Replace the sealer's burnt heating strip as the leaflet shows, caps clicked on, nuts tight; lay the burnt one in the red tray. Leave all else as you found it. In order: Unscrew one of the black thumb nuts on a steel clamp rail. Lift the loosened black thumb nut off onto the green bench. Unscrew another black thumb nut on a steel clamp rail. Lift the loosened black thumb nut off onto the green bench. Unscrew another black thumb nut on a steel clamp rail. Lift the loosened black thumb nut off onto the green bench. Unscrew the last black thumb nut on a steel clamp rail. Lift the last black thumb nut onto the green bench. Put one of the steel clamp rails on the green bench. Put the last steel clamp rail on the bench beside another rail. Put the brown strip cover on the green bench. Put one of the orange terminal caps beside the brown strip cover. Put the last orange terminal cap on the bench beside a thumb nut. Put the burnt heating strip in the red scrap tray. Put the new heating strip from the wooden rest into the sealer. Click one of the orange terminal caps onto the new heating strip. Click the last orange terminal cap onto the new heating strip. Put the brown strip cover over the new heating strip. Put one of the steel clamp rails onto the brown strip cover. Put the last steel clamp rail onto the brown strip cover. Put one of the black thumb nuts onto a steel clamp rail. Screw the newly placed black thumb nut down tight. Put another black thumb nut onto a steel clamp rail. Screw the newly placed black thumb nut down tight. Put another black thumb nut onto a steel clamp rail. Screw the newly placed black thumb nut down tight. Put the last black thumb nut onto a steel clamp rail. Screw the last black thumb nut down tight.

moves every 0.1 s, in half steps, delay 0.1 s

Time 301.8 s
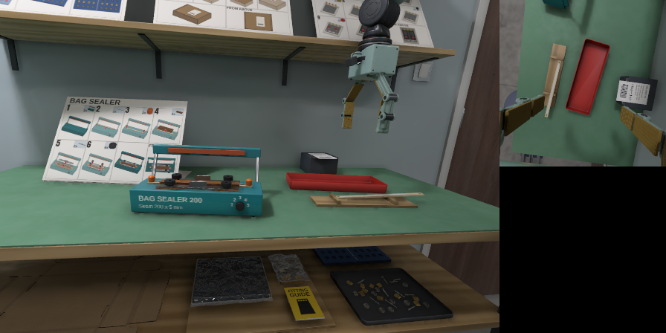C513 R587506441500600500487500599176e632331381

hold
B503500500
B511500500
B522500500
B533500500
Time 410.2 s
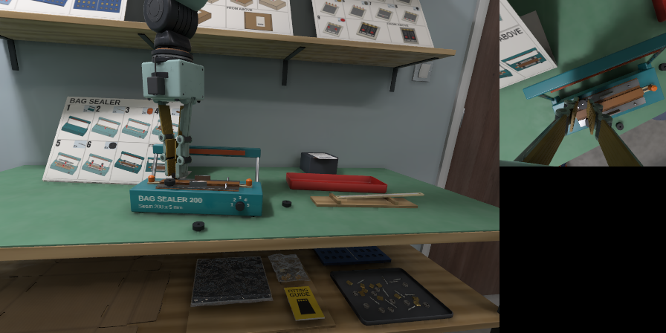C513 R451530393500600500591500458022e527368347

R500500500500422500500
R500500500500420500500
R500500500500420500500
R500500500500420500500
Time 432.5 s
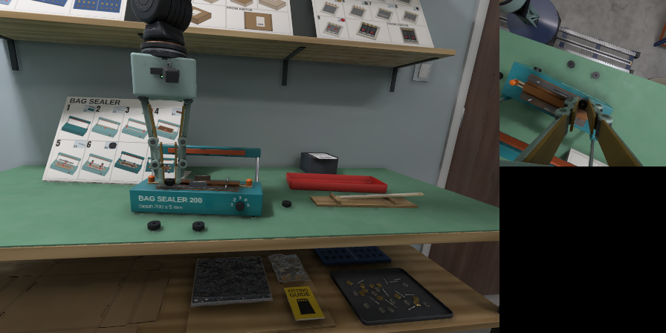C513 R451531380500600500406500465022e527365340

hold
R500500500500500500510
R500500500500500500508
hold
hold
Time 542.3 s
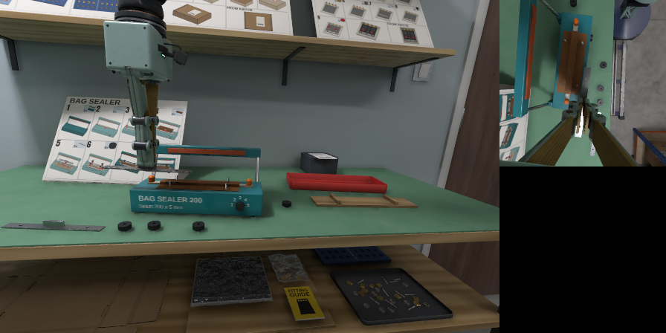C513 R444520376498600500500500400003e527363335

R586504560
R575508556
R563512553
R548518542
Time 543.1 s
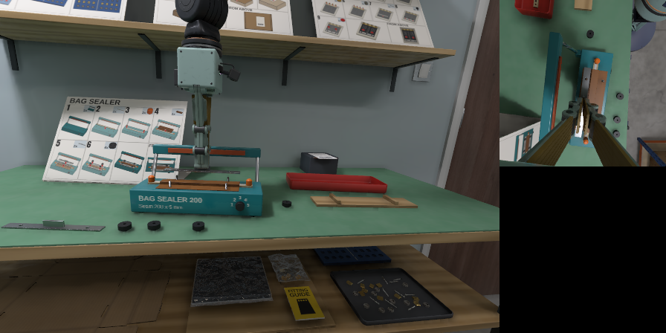C513 R467525393500600499500499400003e539359346

R500502500
hold
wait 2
R499500502
R498502501
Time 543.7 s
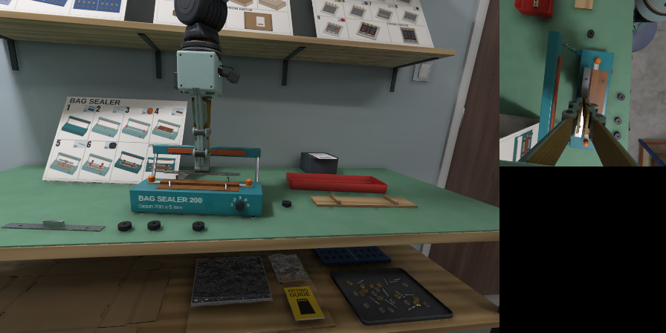C513 R467526393500600500500500400003e538360346

R498506499
R500506500
R500508500
R500508500
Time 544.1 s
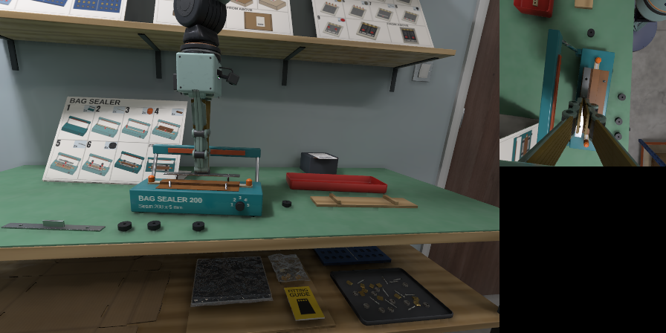C513 R467527393500600500500500400003e538361346

R500510500
R500508500
R500510500
R500510500
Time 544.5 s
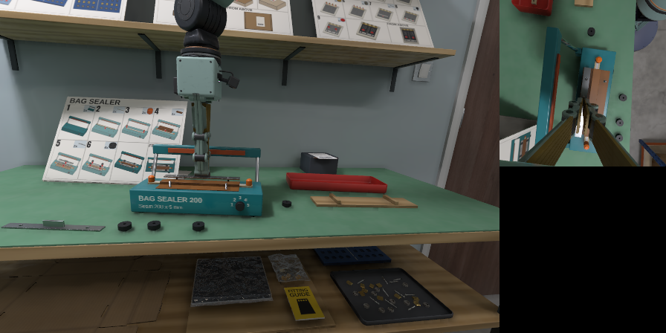C513 R467529393500600500500500400003e537361347

R500510500
R500508500
hold
hold
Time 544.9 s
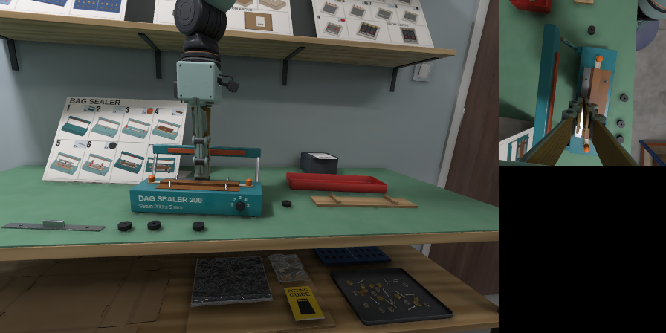C513 R467531393500600500500500400003e536362348

R500500500
hold
hold
hold
R500500500500500500514
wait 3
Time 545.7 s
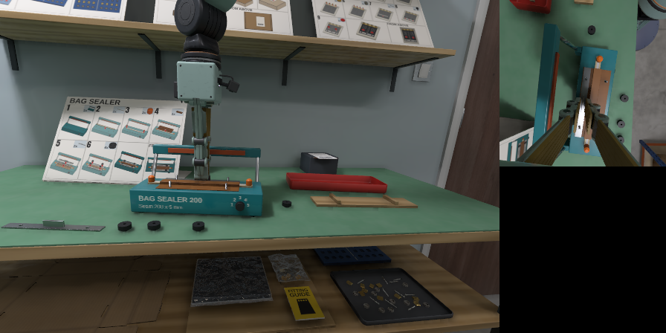C513 R467531393500600500500500400019e536362348

hold
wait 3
R500486500500500500514
R497472497
R479466481
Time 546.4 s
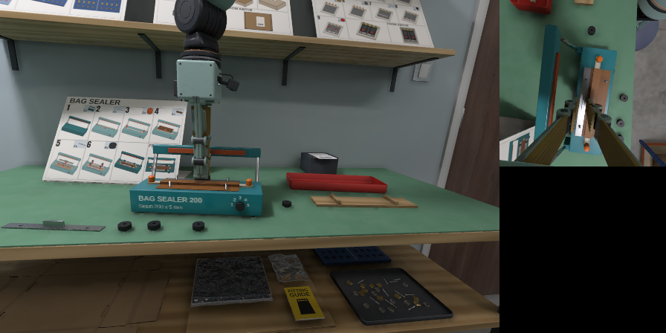C513 R467529393500600500500500400020e536362347

R457472464
R434482449
R421488438
R413498436500498500500
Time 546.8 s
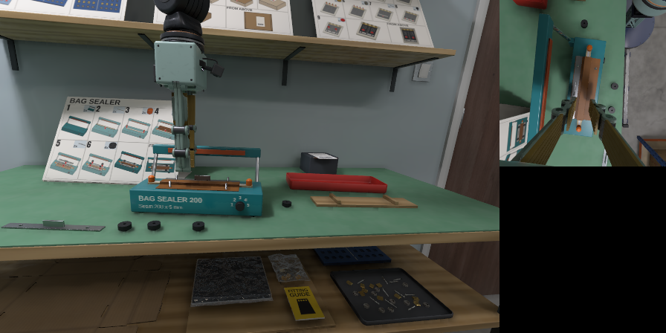C513 R456524385500600500500500400034e534361342

R412502438
R411506442
R408508445
R407512449
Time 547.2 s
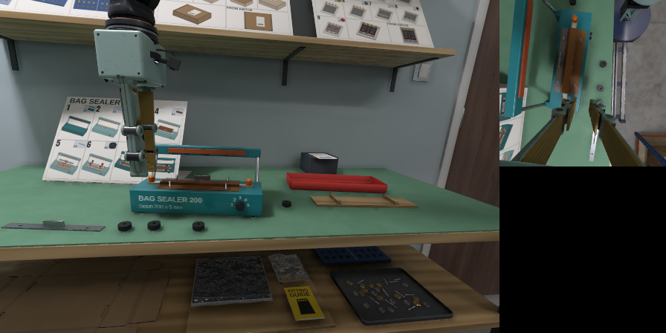C513 R437524371501600501500501400034e523366335

R406516452
R405520456
R407526461
R415532470
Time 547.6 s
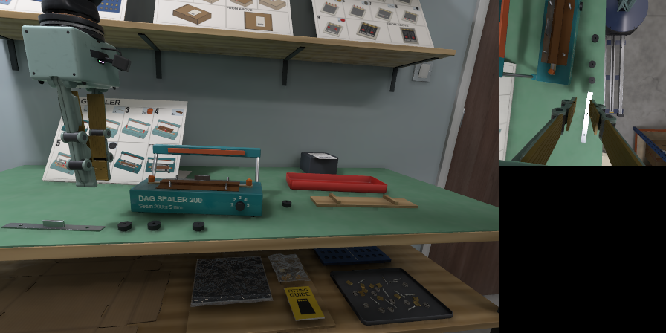C513 R417527361502600501500501400034e510375330

R425536477
R445538483
R465538491
R484532497
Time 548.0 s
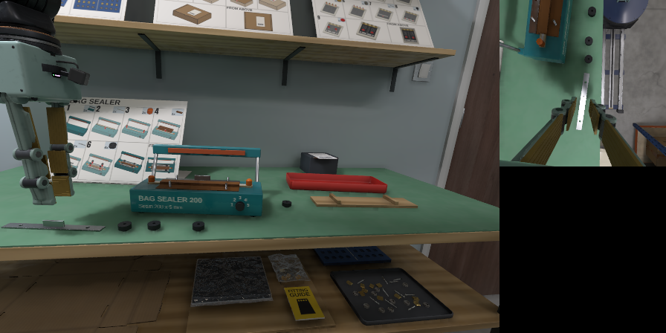C513 R403535356502600500500500400034e499387328

R494524500
R498512499
hold
hold
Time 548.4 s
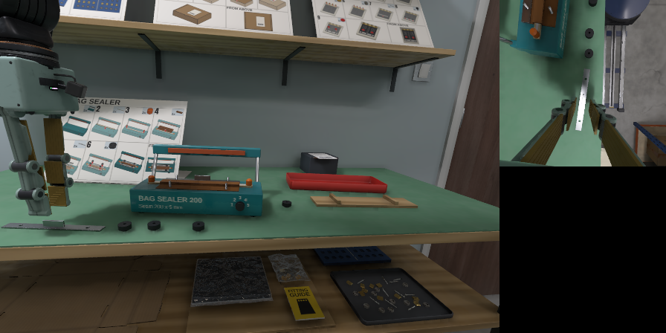C513 R401539356500600500500500400034e496390328

R502500501
hold
hold
R500512500500500500486
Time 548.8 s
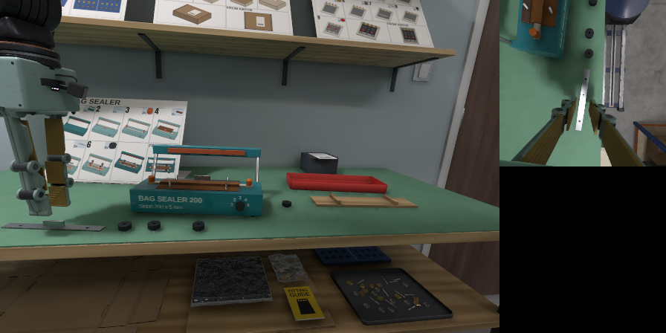C513 R402539356500600500500500400034e496390328

R500526500
R498532499
R500526500
R500518500
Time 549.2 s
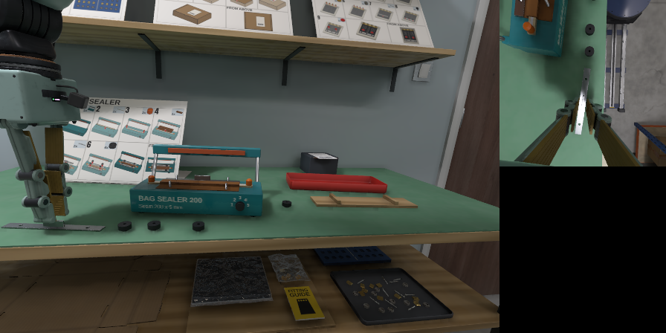C513 R401544356500600500500500400020e495392329

R500514500
hold
hold
hold
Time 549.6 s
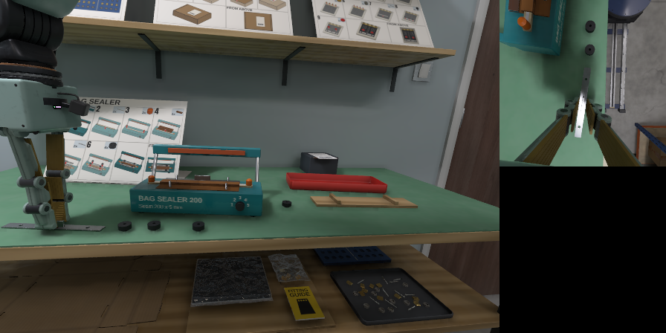C513 R401547356500600500500500400020e494393329

hold
R499500502500500500480
hold
hold
hold
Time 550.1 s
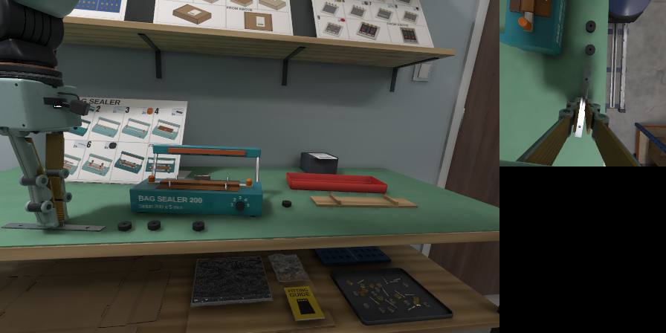C513 R401547356500600500500500400006e494393329

hold
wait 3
R501488498
R502472499
R518456501
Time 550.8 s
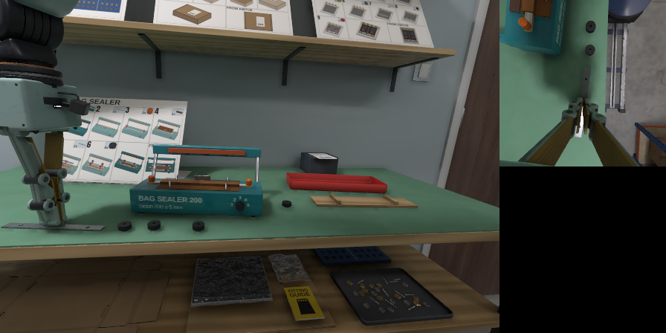C513 R401546356500600500500500400003e494393329

R541448504
R567448508
R584452513
R594458520
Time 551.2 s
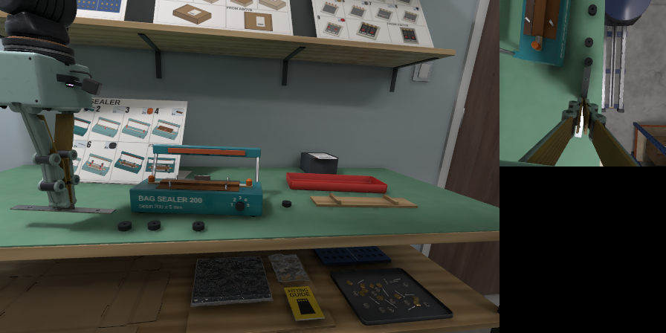C513 R409536357499600501500501400003e503383328

R597462523
R596468527
R597472532
R595476537
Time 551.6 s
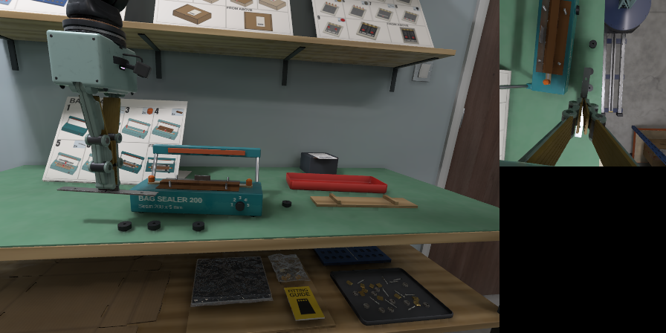C513 R430528362498600500500500400003e518369330

R594480541
R593484545
R588486546
R578492545
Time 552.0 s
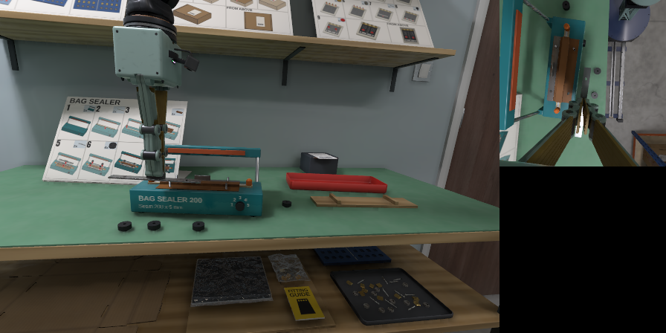C513 R450523370498600500500500400003e531360333

R569498540
R551508532
R536514526
R519520514
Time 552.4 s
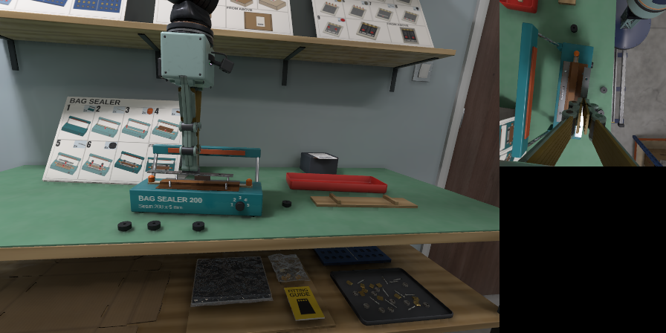C513 R465523378498600499500500400003e540356337

R507518504
hold
hold
hold
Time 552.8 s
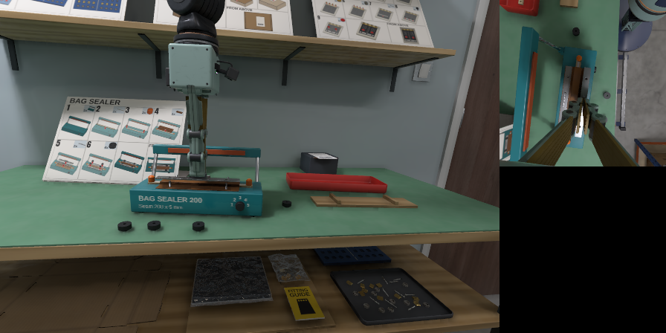C513 R467526380500600500500500400003e539357339

hold
hold
R499502502
R498504501
R498506499
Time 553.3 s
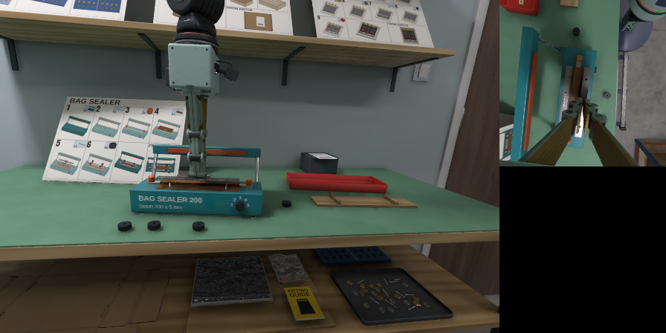C513 R467526380500600500500500400003e539357339

R500506500
R500506500
R500508500
R500510500
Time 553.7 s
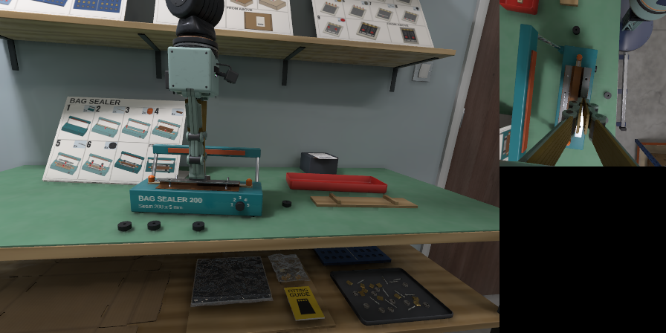C513 R467528380500600500500500400003e538358339

R500510500
R500508500
R500508500
R500510500
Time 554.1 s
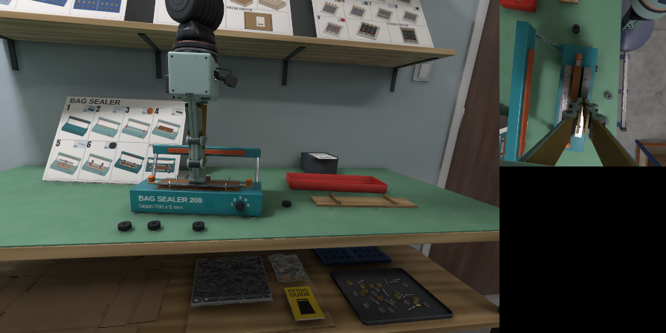C513 R467530380500600500500500400003e537359340

R500510500
hold
hold
R500502500500500500514
hold
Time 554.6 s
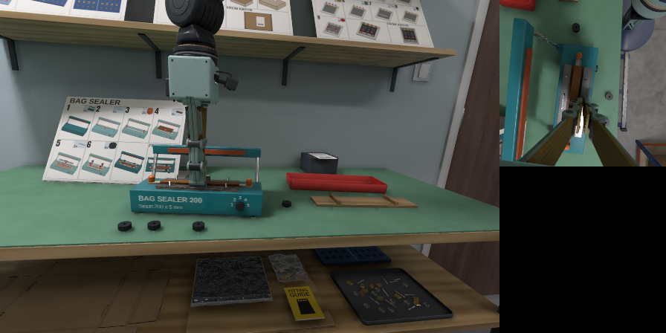C513 R467531380500600500500500400003e536359340

hold
hold
hold
hold
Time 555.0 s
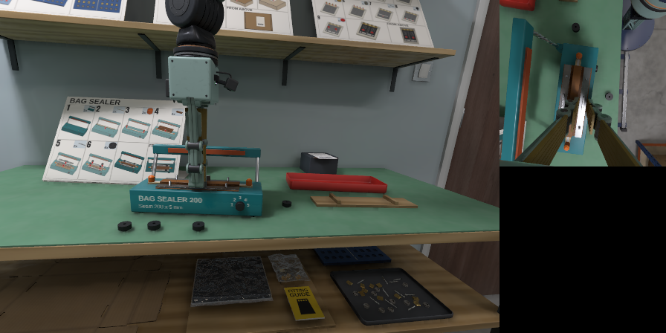C513 R467532380500600500500500400020e536360340

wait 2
R500484500500500500514
R501468498500496500500
R503462490500468500500
R501470482500438500500
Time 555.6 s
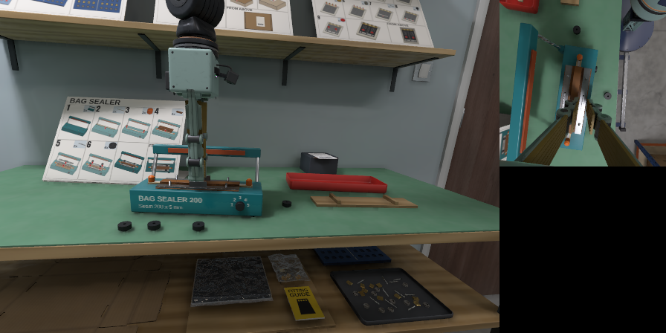C513 R467527380500600500504500400023e538358339

R502480471500424500500
R505490464500422500500
R506502460499422498500
R506508460499422498500
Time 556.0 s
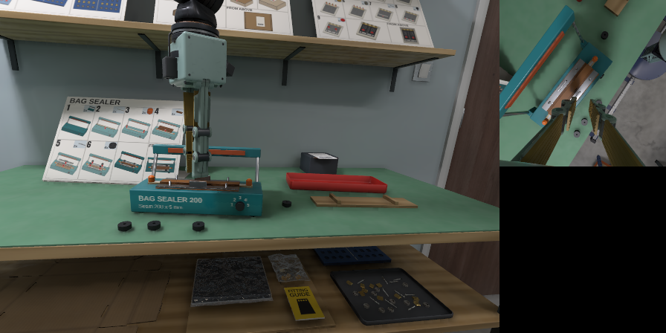C513 R468524373500600501557501418034e541355335

R505512462498422499500
R507516462498422499500
R507520464500422500500
R507524471500422500500
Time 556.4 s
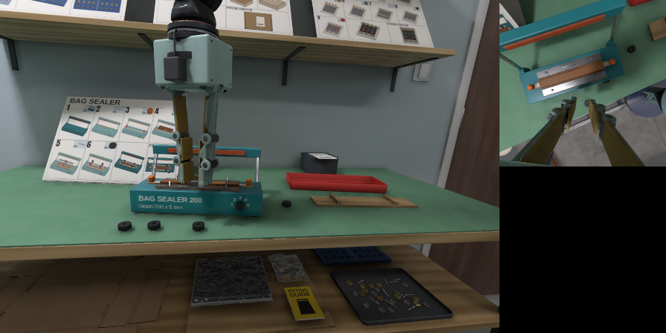C513 R469527365500600501593500464034e540354331

R510530474498422499500
R506534479498424499500
R507536485498424499500
R507536492498426499500
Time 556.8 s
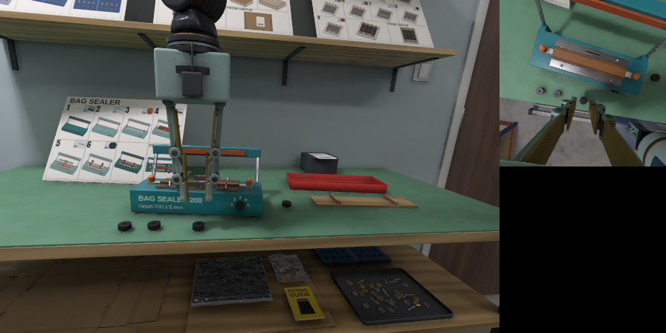C513 R471533360500600501597500522034e537355329

R505532497498444499500
R502524499499466502500
R500512500499486502500
R500504500
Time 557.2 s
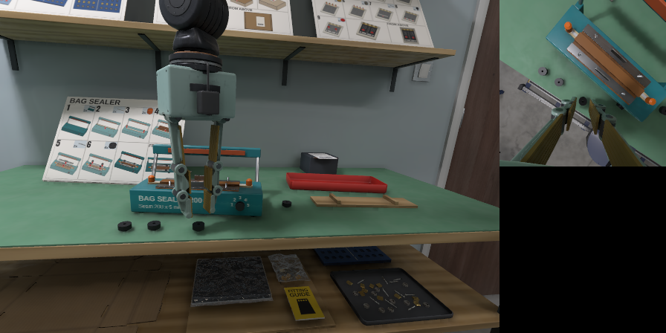C513 R472539359500600500583500556034e533358331

R500500500500500500500
hold
R500500500500496500500
R500496500500474500500
R500490500500450500500
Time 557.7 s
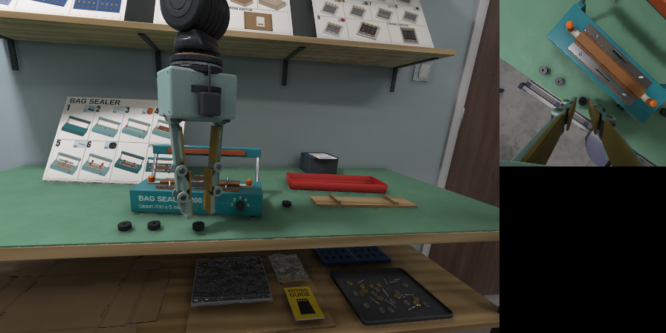C513 R472540359500600500582500557034e533358331

R500488500500438500500
R500490500500436500500
R500498500500436500500
R502506501500440500500
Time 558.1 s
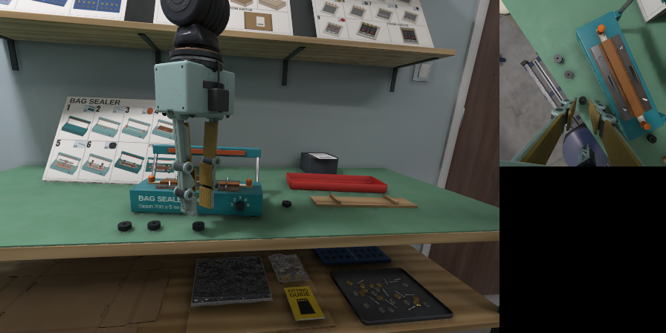C513 R472538359500600500551500586034e535357331

R500512500500456500500
R500512500500476500500
hold
R500502500502498501500
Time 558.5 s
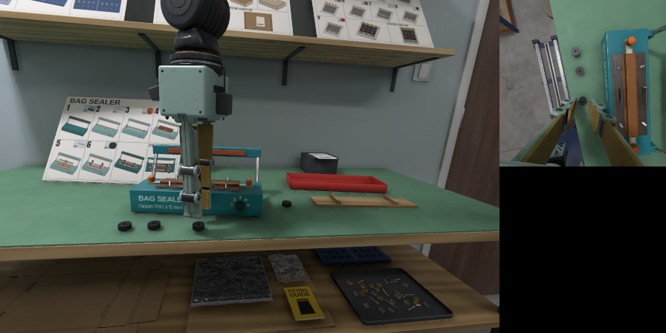C513 R472539359500600500520500598034e533358331

hold
hold
R500512500
R500526500
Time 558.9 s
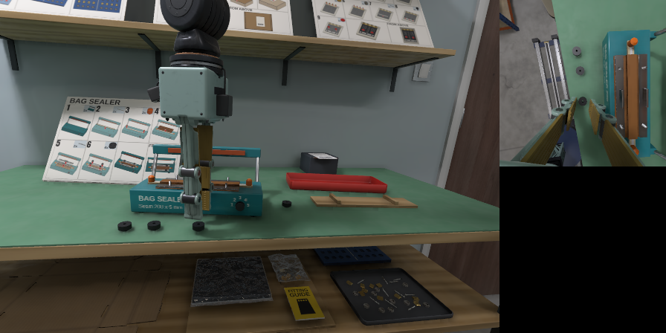C513 R472540359500600500518500598034e533358331

R499532502
R500526500
R500518500500500500500
R500514500
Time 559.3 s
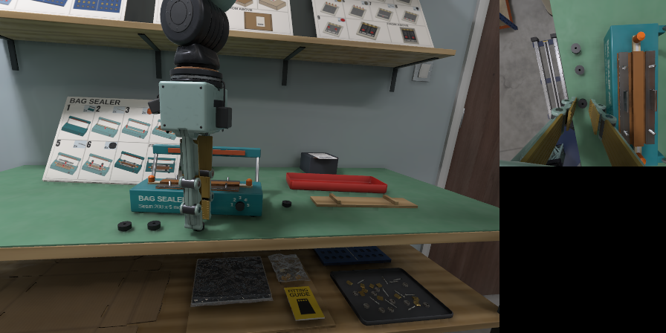C513 R472545359500600500519500598034e530361333

hold
hold
hold
R500500500500500500484
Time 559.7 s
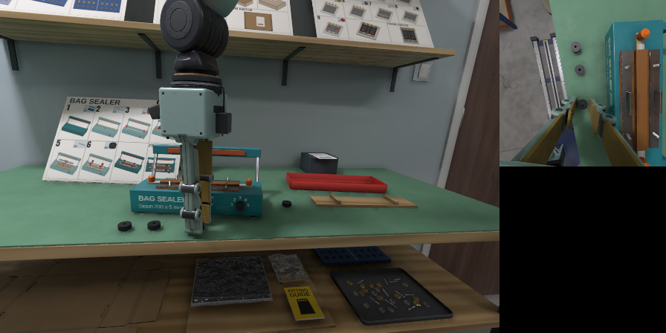C513 R472547359500600500519500598034e528362333

hold
hold
hold
hold
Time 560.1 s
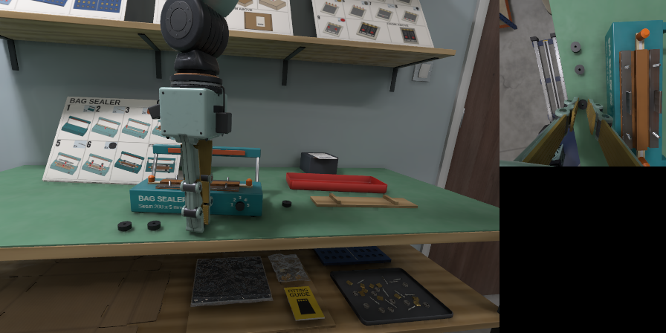C513 R472547359500600500519500598023e528362333

hold
R500500500500500500493
R500500500500500500504
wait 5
R500486500
R500472500500496500500
R502464501500470500500
R504464501500440500500
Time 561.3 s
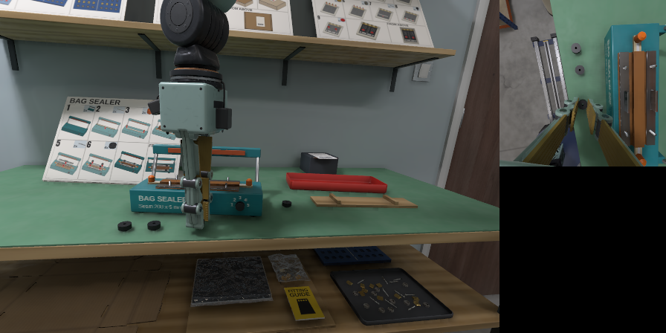C513 R472544359500600500518500598022e530360332

R508462502498428499500
R511464505499426498500
R512466508501426498500
R515466511500426500500
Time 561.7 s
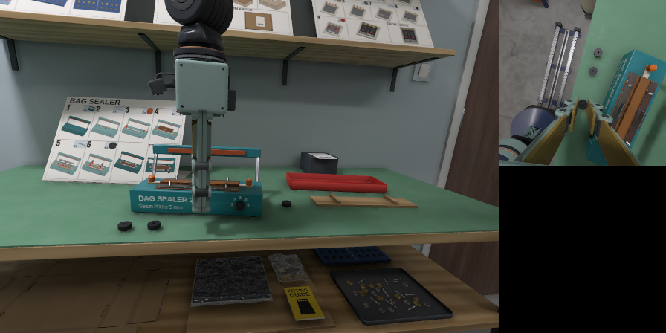C513 R473536360500600500468500595022e536356331

R516468515500426500500
R514470521501426498500
R514474523501426498500
R515476527501426498500
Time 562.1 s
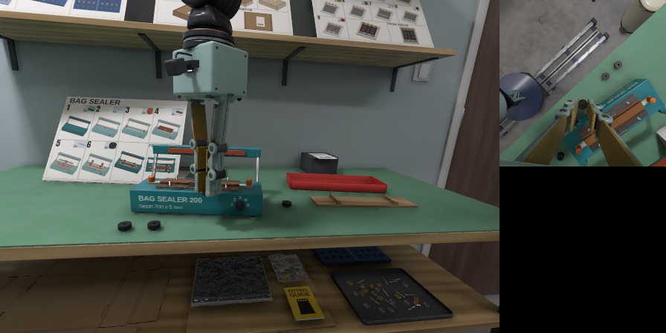C513 R477529363499600500422500563022e543352330

R514478529500426500500
R516482530500426500500
R515486532502426499500
R513488533502426499500
